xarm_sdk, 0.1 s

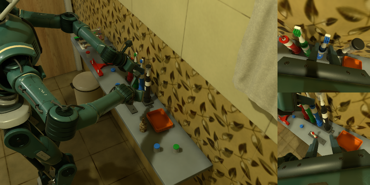R 475 -298 174, 54 53 -66, 69 -72 -1, 36. L 577 -152 185, 76 2 -65, 2 -100 -1, 29. Camera 48 -1097 1003, 36 65 -67, 88 -48 0
right.set_servo_cartesian([474.6, -298.2, 173.9, -179.2, -48.7, 43.3])
right.set_gripper_position(276)
left.set_servo_cartesian([576.9, -151.5, 184.6, -179.3, -49.8, 0.8])
left.set_gripper_position(222)

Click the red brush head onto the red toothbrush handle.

right.set_servo_cartesian([479.8, -285.3, 155.0, -179.4, -48.3, 52.4])
left.set_servo_cartesian([544.1, -142.6, 203.6, -179.3, -49.8, 0.3])
